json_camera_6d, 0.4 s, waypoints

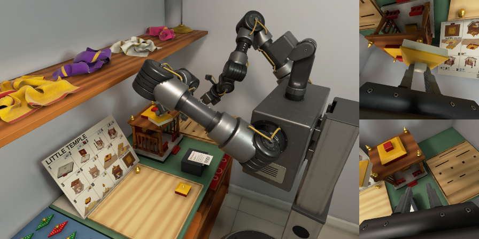R 110 -73 1252, -49 45 74, 64 -39 66, 34. L -93 -37 1165, -49 29 82, -75 34 -56, 25. Base. Camera 884, 0 -86 -51
{"right": {"position": [0.110, -0.073, 1.252], "rotation": [-0.588, -0.803, 0.099, 0.642, -0.389, 0.660], "gripper": 0.034}, "left": {"position": [-0.093, -0.037, 1.165], "rotation": [0.447, 0.893, -0.050, -0.750, 0.343, -0.565], "gripper": 0.025}, "base": [0.000, 0.000, 0.000]}

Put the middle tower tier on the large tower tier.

{"right": {"position": [0.110, -0.073, 1.252], "rotation": [-0.588, -0.803, 0.099, 0.642, -0.389, 0.661], "gripper": 0.034}, "left": {"position": [-0.115, -0.090, 1.252], "rotation": [0.568, 0.820, 0.074, -0.536, 0.437, -0.722], "gripper": 0.000}, "base": [0.000, 0.000, 0.000]}
